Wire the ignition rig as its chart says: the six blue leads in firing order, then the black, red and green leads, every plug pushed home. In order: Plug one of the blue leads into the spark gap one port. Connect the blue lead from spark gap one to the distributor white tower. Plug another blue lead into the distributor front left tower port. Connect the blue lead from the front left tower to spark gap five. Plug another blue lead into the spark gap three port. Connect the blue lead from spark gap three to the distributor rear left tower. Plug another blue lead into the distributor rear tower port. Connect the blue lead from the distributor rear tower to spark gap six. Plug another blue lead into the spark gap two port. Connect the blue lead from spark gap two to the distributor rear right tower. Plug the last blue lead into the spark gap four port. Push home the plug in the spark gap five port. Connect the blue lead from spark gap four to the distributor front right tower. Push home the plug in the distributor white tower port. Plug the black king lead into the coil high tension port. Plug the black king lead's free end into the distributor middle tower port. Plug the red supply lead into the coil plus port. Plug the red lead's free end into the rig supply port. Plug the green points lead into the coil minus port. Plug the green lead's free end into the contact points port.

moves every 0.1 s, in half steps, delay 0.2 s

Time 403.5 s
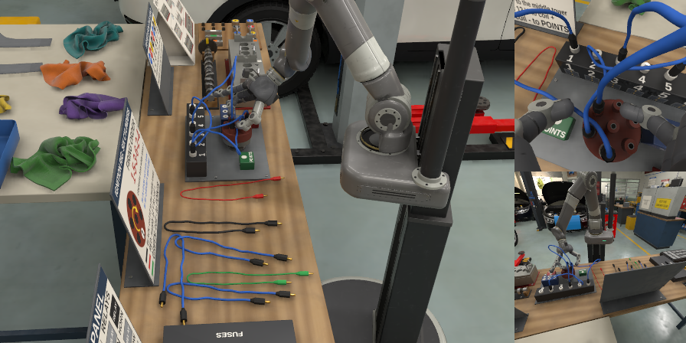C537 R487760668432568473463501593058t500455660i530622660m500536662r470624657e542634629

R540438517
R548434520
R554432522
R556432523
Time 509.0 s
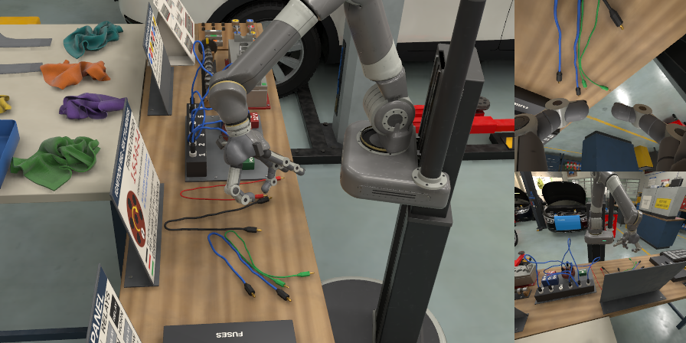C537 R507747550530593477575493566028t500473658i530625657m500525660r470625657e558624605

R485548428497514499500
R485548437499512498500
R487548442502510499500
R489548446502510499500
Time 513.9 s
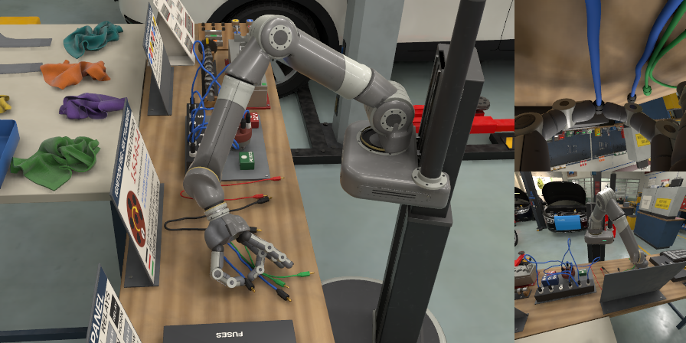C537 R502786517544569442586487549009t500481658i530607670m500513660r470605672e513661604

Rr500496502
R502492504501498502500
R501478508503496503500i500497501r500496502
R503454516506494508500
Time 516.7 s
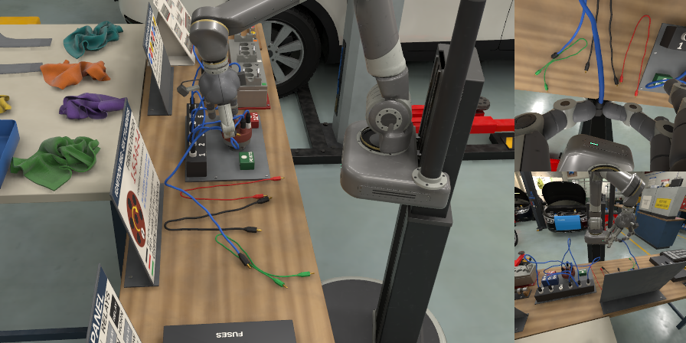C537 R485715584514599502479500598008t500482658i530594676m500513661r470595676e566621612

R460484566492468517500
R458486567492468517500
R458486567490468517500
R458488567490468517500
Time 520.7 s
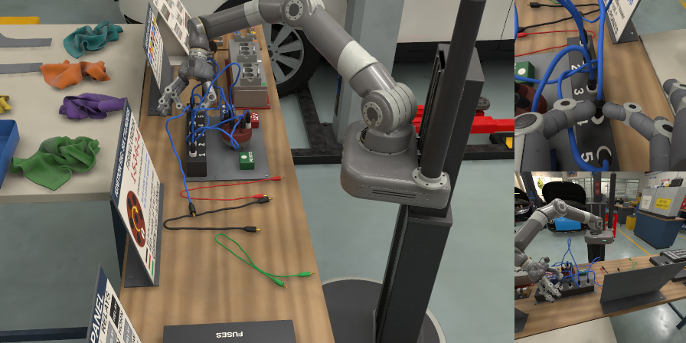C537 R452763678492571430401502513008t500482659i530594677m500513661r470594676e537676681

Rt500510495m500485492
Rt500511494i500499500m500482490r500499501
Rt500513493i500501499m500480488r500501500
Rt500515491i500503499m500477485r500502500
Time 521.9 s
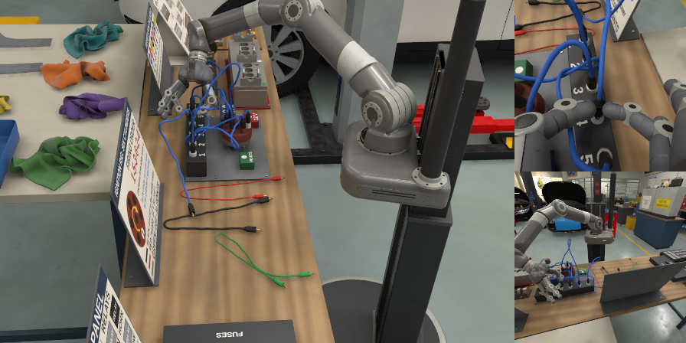C537 R452765678492571430401502513007t500482659i530594676m500513662r470594677e536677681

hold
R502506499
hold
R500506500
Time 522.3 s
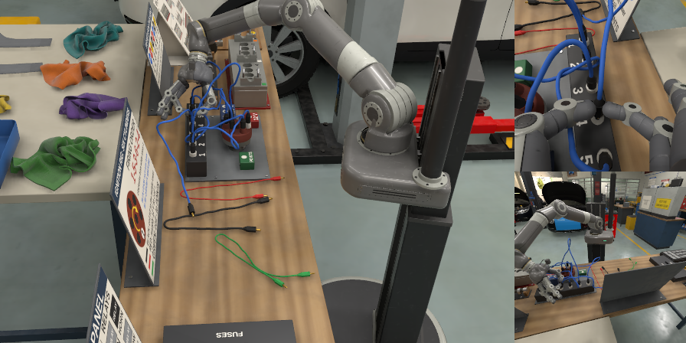C537 R452765678492571430401502513007t500482659i530594676m500513662r470594676e536678681

hold
hold
R499506503
R501506506
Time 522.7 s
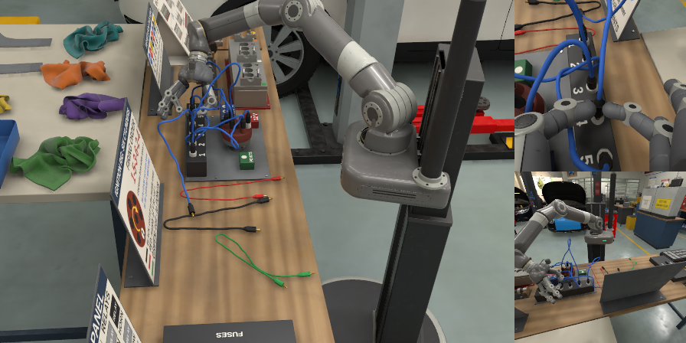C537 R452765678492571430401501513008t500482659i530594676m500513662r470594676e536677681

R500506509
R501506513
R502506514
R503508516
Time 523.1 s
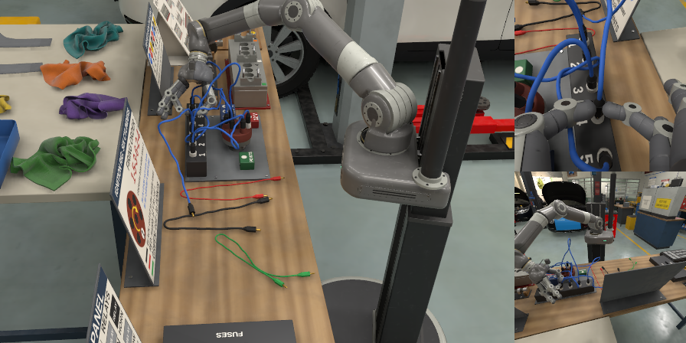C537 R452765678492570429401502513007t500482659i530594676m500513662r470594676e536678681

R503508516
R502508514
R500508511
hold
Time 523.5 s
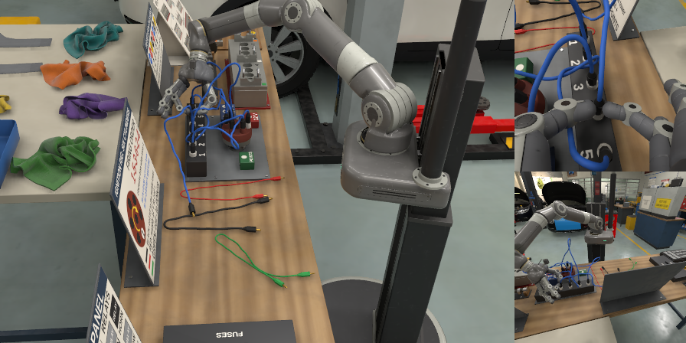C537 R453765680492570429401501513007t500482659i530594676m500513662r470594676e536679682

hold
hold
R499512503
R498516501
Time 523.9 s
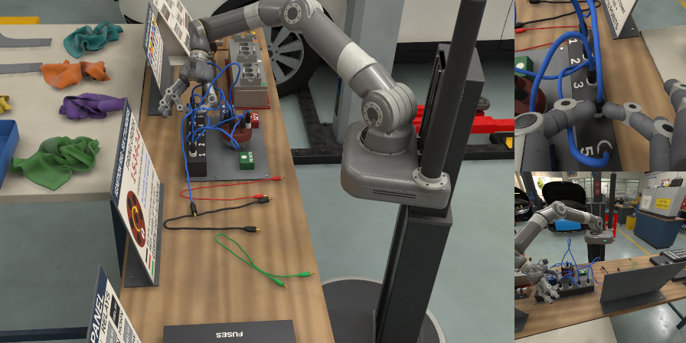C537 R453765681492570429401502513007t500482659i530594676m500513662r470594676e536680682

R499518503
R497520503
R499524503
R498528501
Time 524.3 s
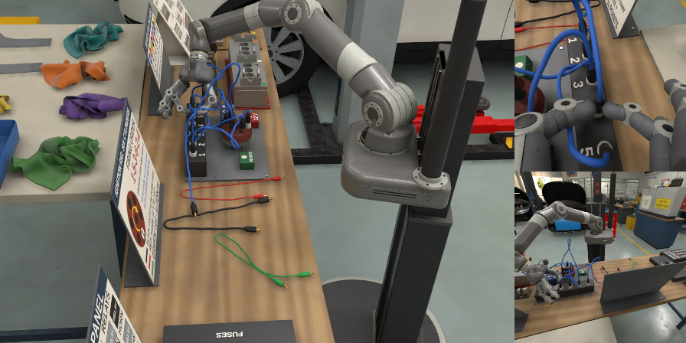C537 R453766681492570429401501513008t500482659i530594676m500513662r470594676e536680682

R498532501
R499536503
hold
hold
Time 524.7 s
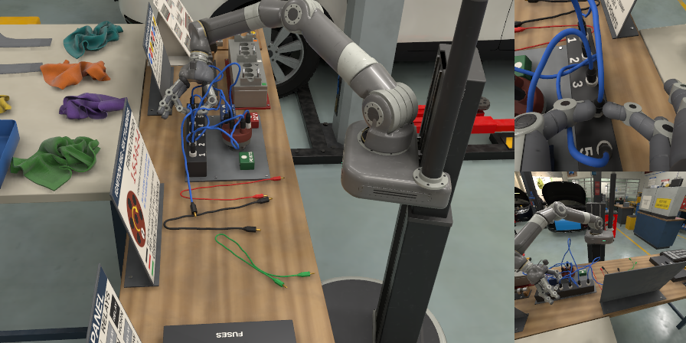C537 R452766681491570429401501514008t500482658i530594676m500513662r470594676e536681682

R499524498
R499516498
R497508499
R497502499
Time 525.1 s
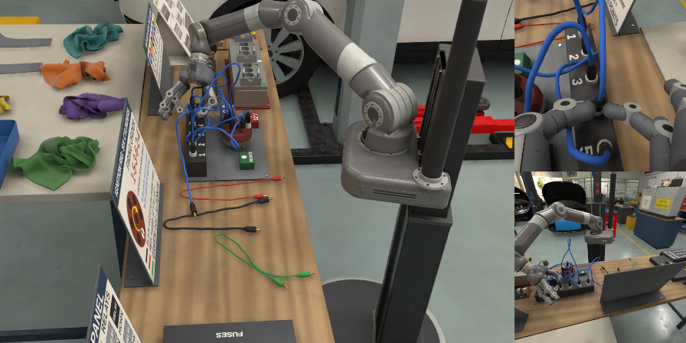C537 R453768681491571430401501514008t500482658i530594676m500513662r470594676e536681682

hold
hold
Rt500518489m500473481
Rt500515491i500505498m500477484r500505498
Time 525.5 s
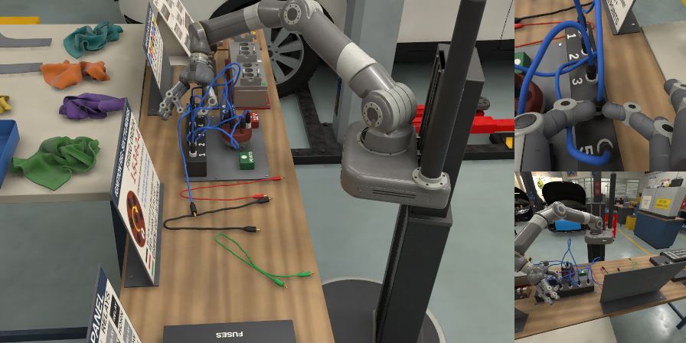C537 R453768681492571430401501513007t500482659i530594676m500513662r470594676e536680682

Rt500506496i500516491m500491492r500514493
Rt500496500i500524485m500505498r500522487
Rt500494500i500521486m500509498
Rt500493500i500515489m500510499r500515490
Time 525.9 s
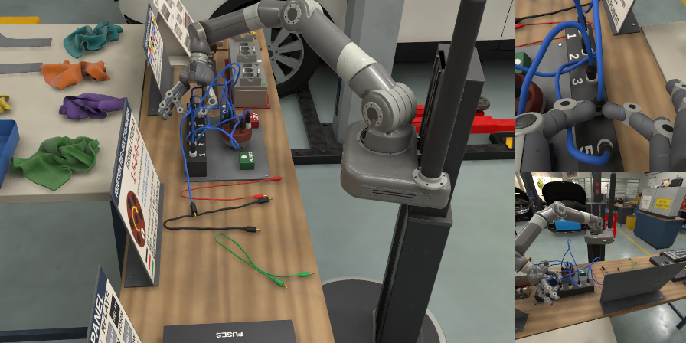C537 R453768681492571430401501513008t500482659i530599674m500513662r470599674e536680682

Rt500494500i500509493m500507501r500509494
Rt500496499i500506495r500507495
Rr500505496
R499502498
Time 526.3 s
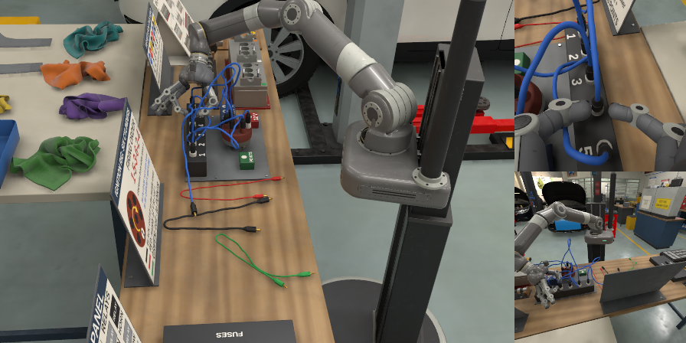C537 R452768681492571430401501513022t500476658i530621660m500521660r470620661e536680682

R500500496
R500498496m500499500
R500498496t500500501
Rt500501501
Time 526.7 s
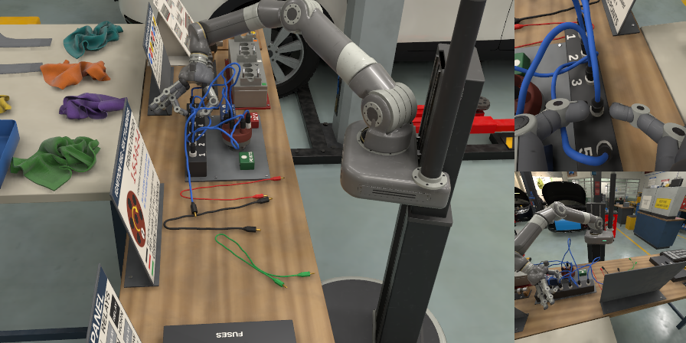C537 R452768681492571430401501513025t500474657i530625657m500522660r470624657e536680682

R499500498
Rt500502500
Rt500502500
Rt500501500m500499500
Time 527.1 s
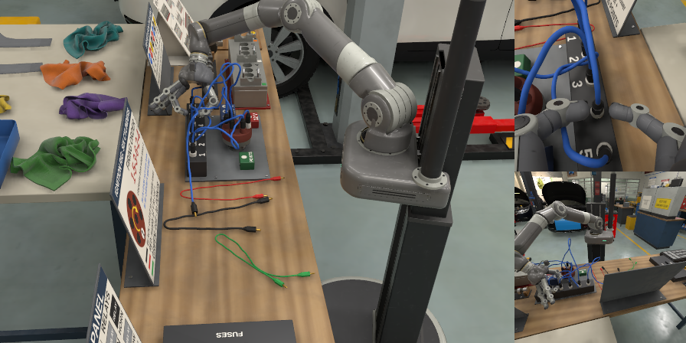C537 R452767680492571430401501513023t500475658i530625657m500521660r470624657e536680682

Rt500505500m500495500
hold
Rm500495500
Rt500499500m500495500
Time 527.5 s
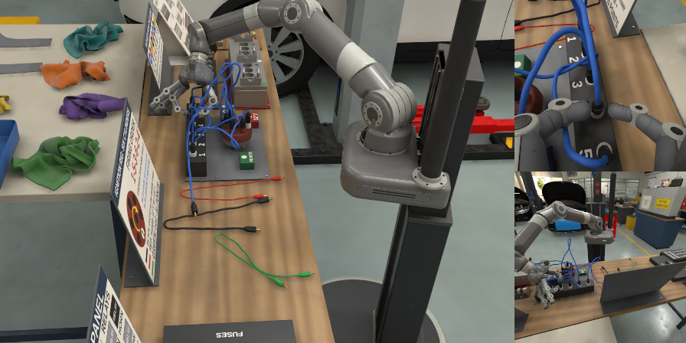C537 R452767680492571430401501513018t500477658i530625657m500519660r470624657e536680682

Rm500495500
Rm500495500
Rm500495500
Rt500505498i500499502m500494497r500499501
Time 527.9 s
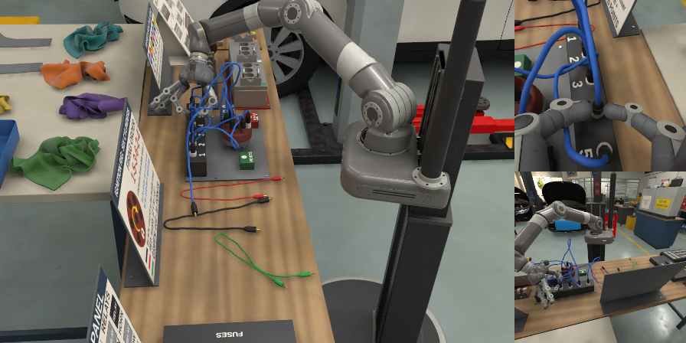C537 R452767680492571430401501513013t500478658i530625657m500514660r470624657e536680682

Rt500512495i500495505m500486491r500495504
Rt500518491i500493506m500478484r500493506
Ri500491507m500478485r500493506
Rt500517491i500491507m500476484r500492506
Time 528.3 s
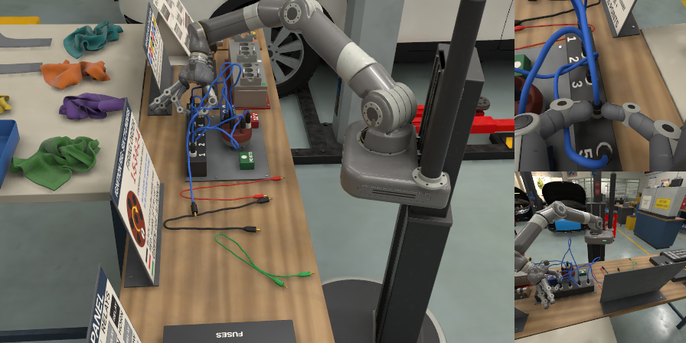C537 R452767680492571430401501513009t500479658i530623659m500511660r470622659e536680682

Ri500492506r500492506
Ri500492505m500475483r500492506
Rt500517491i500492505r500492505
R499504498i500492505r500492505
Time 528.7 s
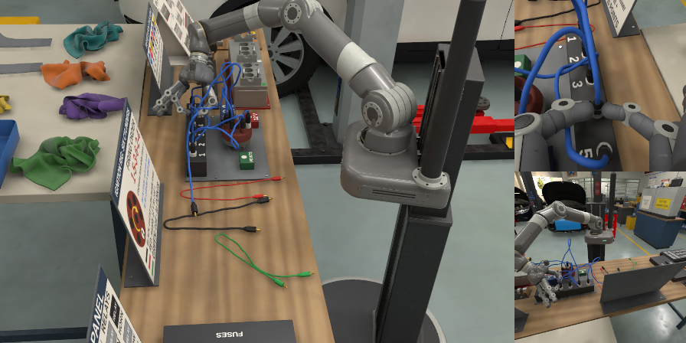C537 R452767680492571430401501513009t500480658i530612667m500512660r470613667e536680682

R499508498t500517490i500492505r500495503
R499514498i500492504r500494503
R499518498
R499522498
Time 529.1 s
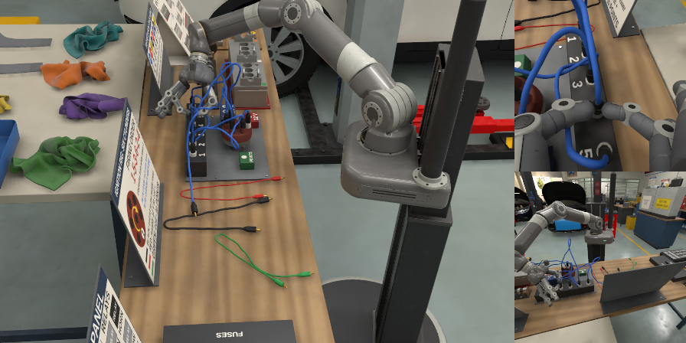C537 R452767680491571430401501513008t500480658i530603673m500512661r470605672e536680682

R499528498i500496502m500474483r500495502
R500532500
R499534498t500517491r500495502
R499534498
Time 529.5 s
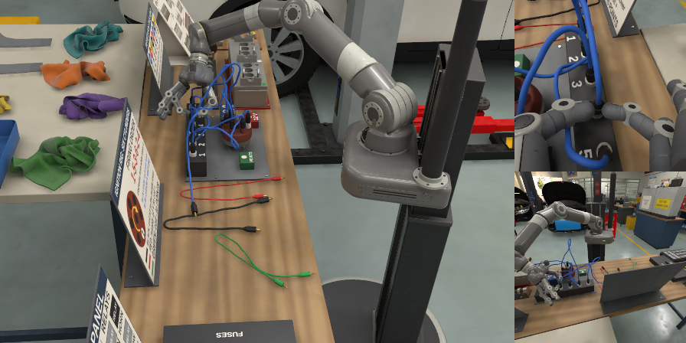C537 R452768680491571430401501513008t500480658i530597675m500512660r470599675e536680682

hold
R499520498
R498514496
R498510496
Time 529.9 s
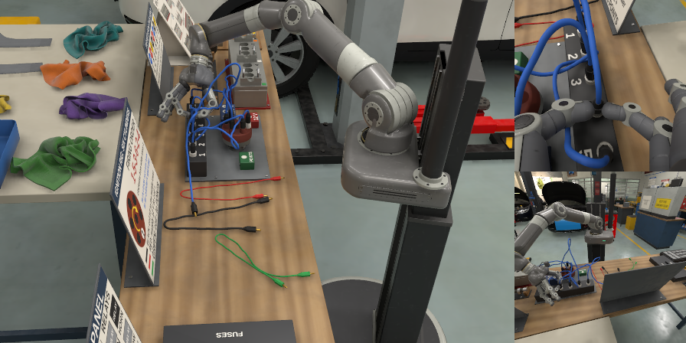C537 R452769681491571430401501514008t500480658i530595676m500512660r470595676e536681682

R498504496
R498502496
hold
hold
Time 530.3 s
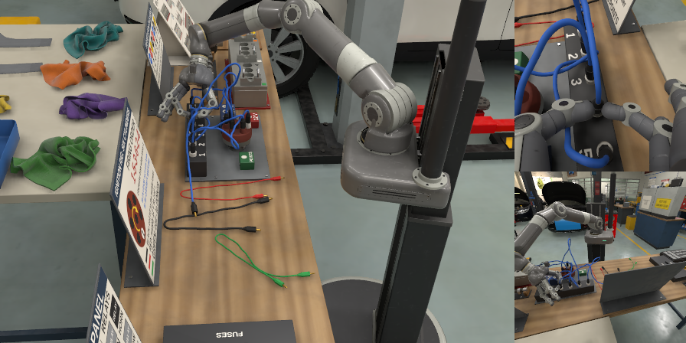C537 R452769681491571430401501514008t500480658i530595676m500512660r470595676e536680682

hold
Rm500475483
Rt500510494i500509495m500485489r500508496
Rt500498500i500520488m500502497r500517491
Rt500492500i500521487m500514499r500523486
Rt500490500i500516489m500516500r500521485
Rt500490501i500513490m500515502r500515488
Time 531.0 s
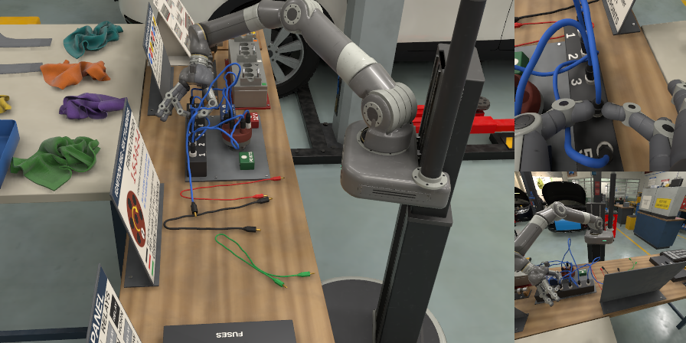C537 R452769681491571430401501513009t500480658i530602672m500512660r470602673e536680682

Rt500492500i500509493m500506501
Rt500494500
Ri500503498m500499500
R502502499
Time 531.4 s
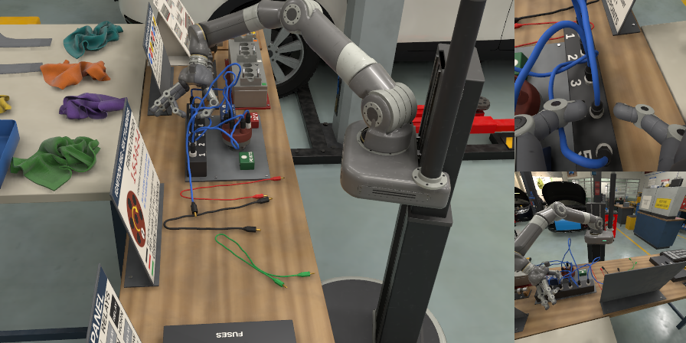C537 R452769680491571430401501513034t500471658i530622659m500528660r470623658e536680682

Rt500499500
R501498502t500501500
R498494501
R499484503t500502501
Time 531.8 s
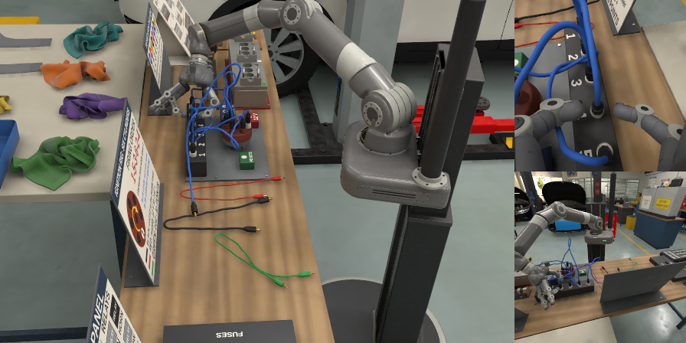C537 R452769680491571430401501513036t500468658i530625657m500527660r470624657e536680682

R501474506500498500500t500502501
R502460510504498500500t500502501
R501450513508498499500
R500444515514494498500t500502500
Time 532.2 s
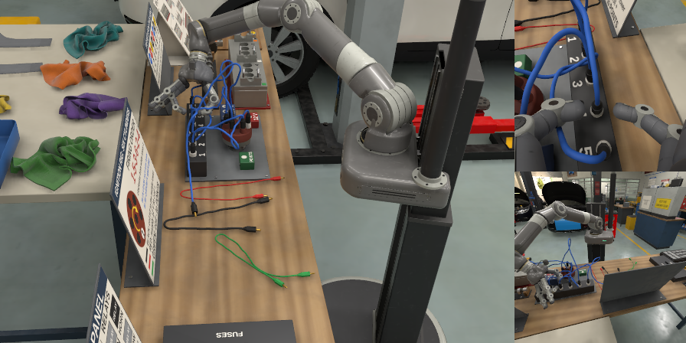C537 R452765681492571430401501513034t500469658i530625657m500527660r470624657e536679682

R499444518521490497500
R496442520525488497500
R495442522530486498500
R495450522532486499500
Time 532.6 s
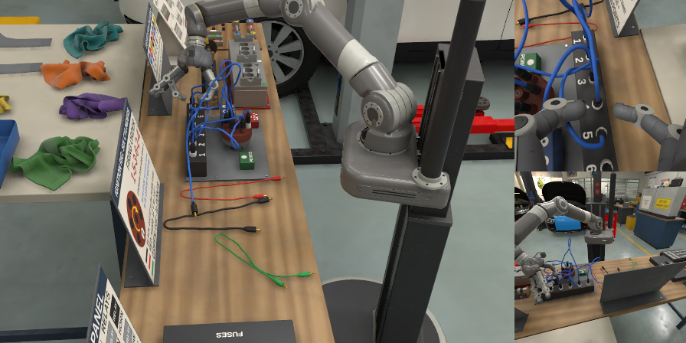C537 R452754685495578438400501509032t500471658i530625657m500527660r470624657e536672677

R495458518533486500500
R498470516533486500500
R498480514531486501500
R497488512532486503500
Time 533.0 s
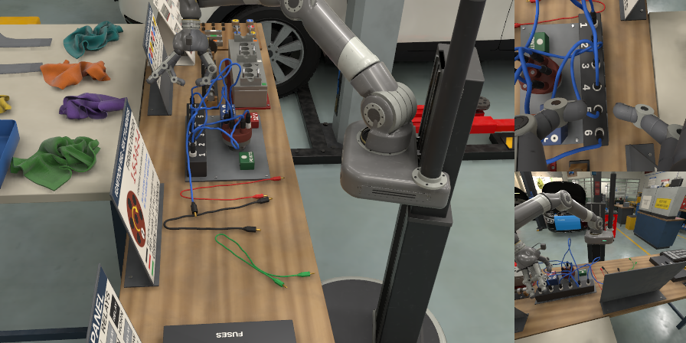C537 R452743690501591458400501499032t500472658i530625657m500527660r470624657e535663670

R499490512529488502500
R501492506521492502500
R500496504512494503500
hold
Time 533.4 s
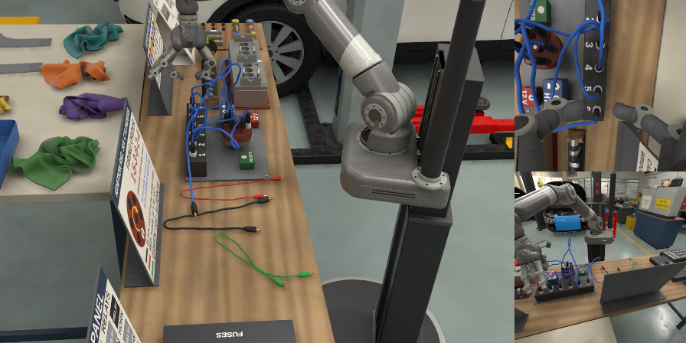C537 R451740693502598480401500490032t500472658i530625657m500527660r470624657e536655662

hold
R500500500502500499500
hold
hold
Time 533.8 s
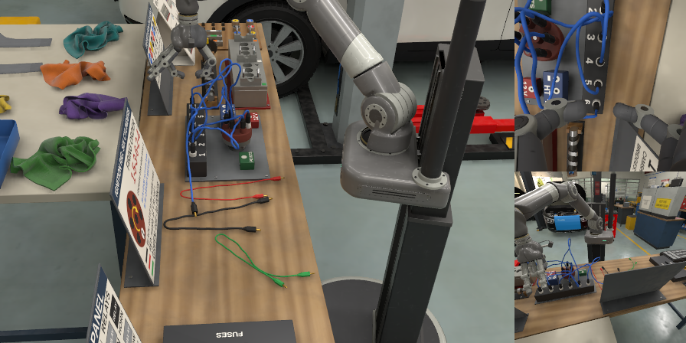C537 R451740694502599485401500487032t500472658i530625657m500527660r470624657e537653661

R501508502500498500500
R501518506500496500500t500502499i500499501m500496499r500498502
R499534512500494500500t500502500i500500499m500498500r500501500
R498546514500492500500t500502499i500499501m500496499r500499502
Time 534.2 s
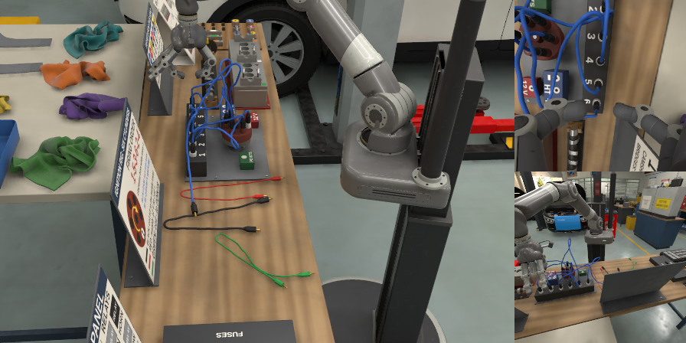C537 R451740694502599486401500486032t500472658i530625657m500527660r470624657e536653661

R499554513500490500500t500501500i500501499m500500501r500501500
R500554511500490500500i500504497
R502550504500492500500i500503497e497522517
R500544496i500501499
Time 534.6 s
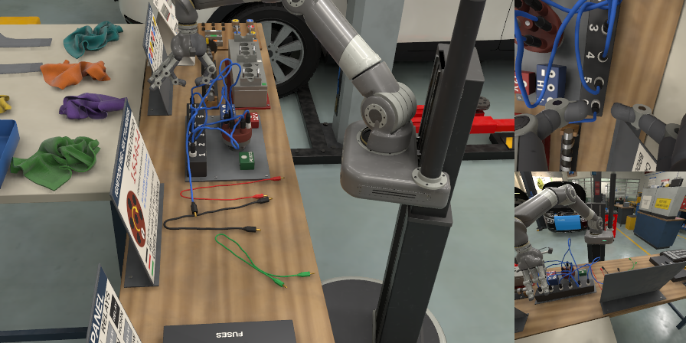C537 R451750697503599486402500480027t500473658i530622659m500524660r470624657e534657663

R500540491
R501534487
R502530486
R501524488
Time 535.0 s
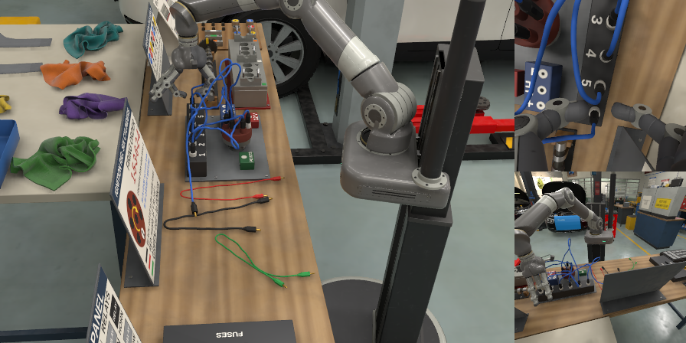C537 R451760697504599486403500477028t500473658i530625657m500524661r470624657e533661666

R500516491
R500508496
R499502498
hold
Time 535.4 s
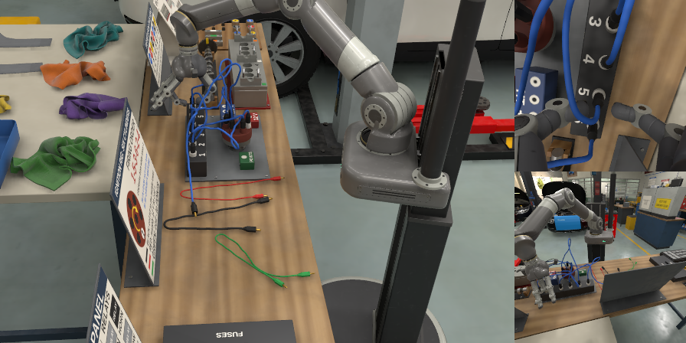C537 R451765694504599486403500477028t500473658i530625657m500524661r470625657e533662666

hold
R500500500t500505500m500494500
hold
hold
Rt500503500m500494499
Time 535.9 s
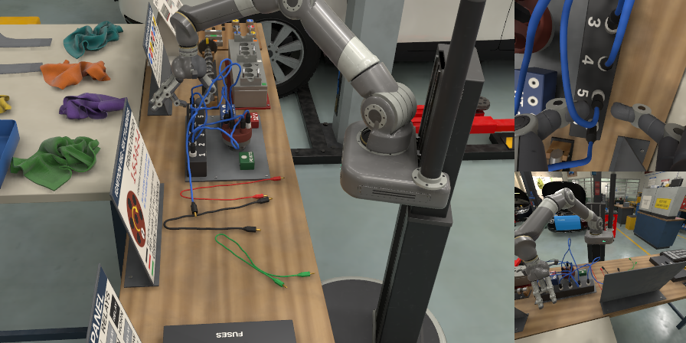C537 R451766694504599486403500477024t500475658i530625657m500522661r470625657e533662666

Rt500503500m500494500
Rt500503500
Rt500504500m500495500
Rt500504500m500495500
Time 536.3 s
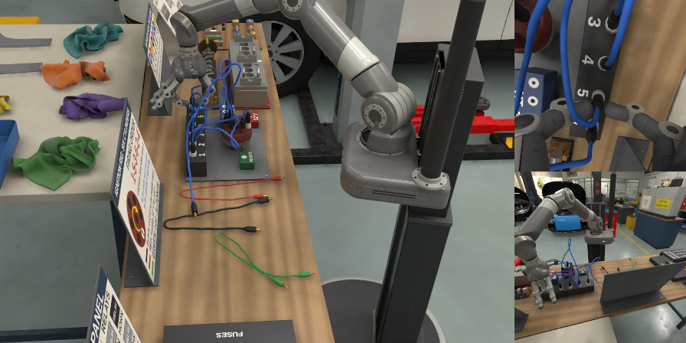C537 R451766694504599486403500477013t500479658i530625657m500515660r470625657e533662666

Rt500499500m500495500
Rt500500499m500499499
Rt500503498i500498502m500495497r500498502
Ri500497503r500496504
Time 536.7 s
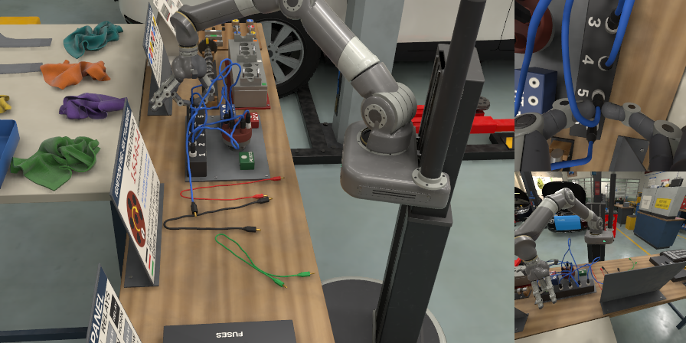C537 R451765694504599486403500477008t500480659i530625657m500511661r470625657e533662666

Rt500505498m500495497
Ri500497502
hold
Ri500499501
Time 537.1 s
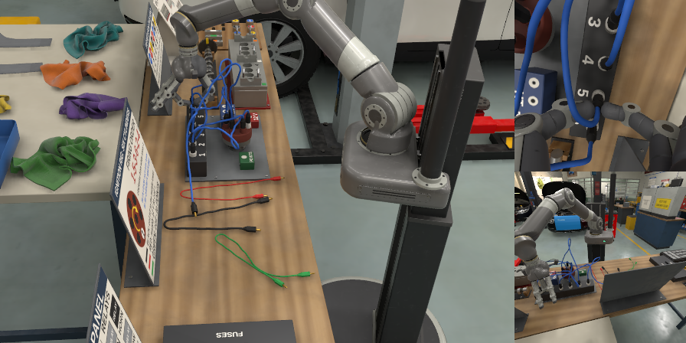C537 R451766694504599486403500477007t500481658i530622660m500511660r470621660e533662666

Ri500497502
R500504500
R500506500i500498502
R500512500i500499501
R500516500
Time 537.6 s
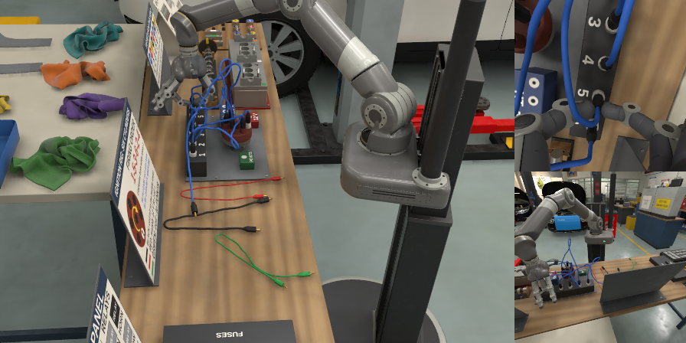C537 R451766694504599486403500477007t500481658i530618663m500512660r470621661e533662666

R500522500i500501499
R500524500
R500528500
R500534500
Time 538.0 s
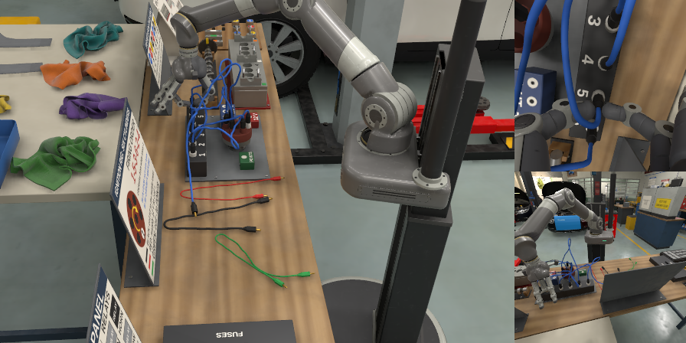C537 R451766694503599486403500477008t500481657i530614666m500512659r470621661e533662666

R500536500
R500534500
R500528500
R500520500
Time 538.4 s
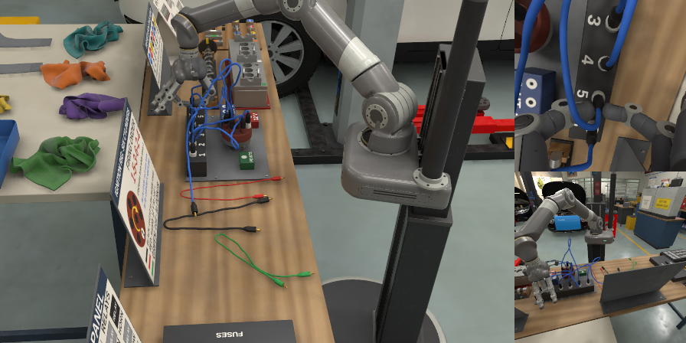C537 R451767694503599486403500477009t500481655i530617664m500513658r470621661e532662666

R500512500
R500504500
R500502500
hold
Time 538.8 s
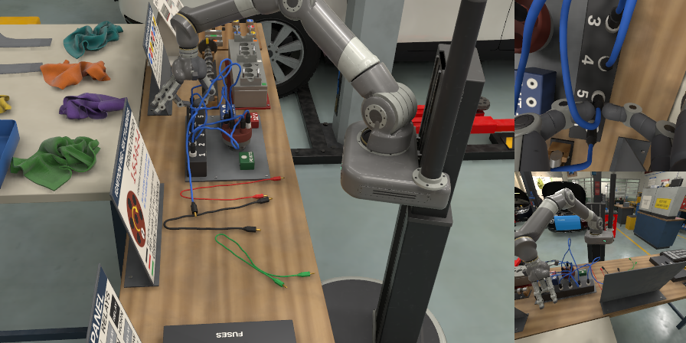C537 R451767694503599486403500477008t500481657i530617664m500512659r470621661e532662666

R500504500
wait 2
Rt500502499i500502499m500497499
Rt500500499i500501500m500499500
Rt500498500m500502500
Rt500497500m500503500
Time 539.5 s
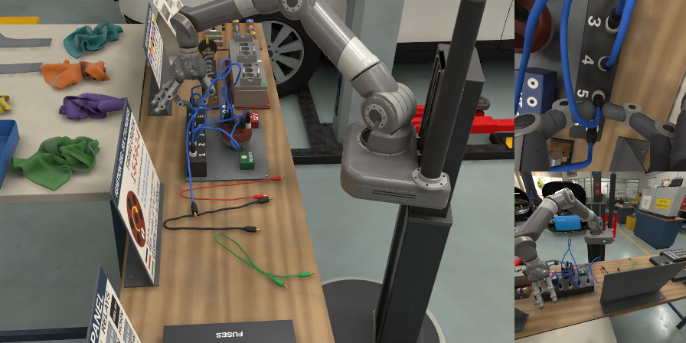C537 R451766694504599486403500477008t500481658i530617664m500512660r470621661e533662666

Rt500496500i500499501m500505500
Rt500492500i500502498m500510500r500501499
Rt500492500i500505496m500512500r500502498
Ri500506495r500503497
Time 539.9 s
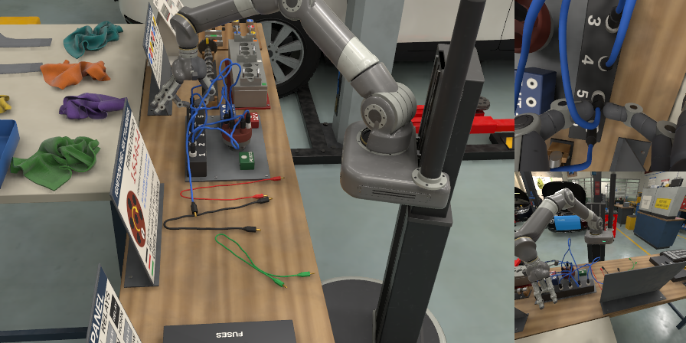C537 R451767694504599486403500477012t500479657i530617664m500514660r470621661e532662666

Ri500506495r500503497
hold
Ri500502498
Rt500500501r500501499
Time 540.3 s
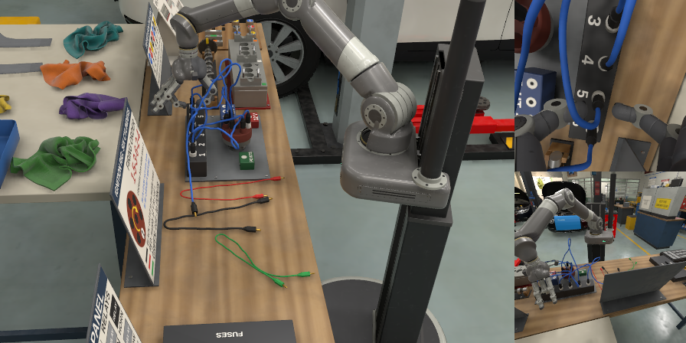C537 R451767694504599486403500477031t500472657i530622659m500526660r470623658e532662666

R500498500i500501499
R501496502i500503497
R500490504
R500484504i500503497
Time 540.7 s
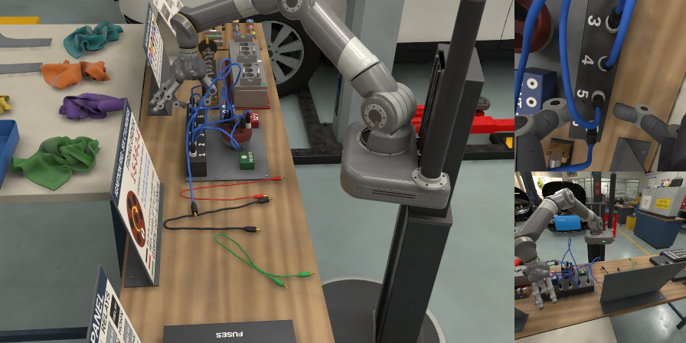C537 R451767694504599486403500477032t500471658i530622659m500526660r470624657e533662666

R499478507i500503497
R499472512
R499466513
R498462516
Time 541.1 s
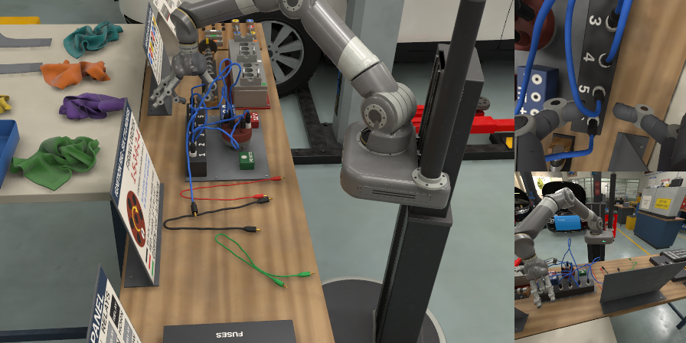C537 R451763696504599486403500477032t500471658i530622659m500526660r470624657e533661666

R496452515500502500500
R494438511503508501500
R494426505503512501500
R493418499503516501500
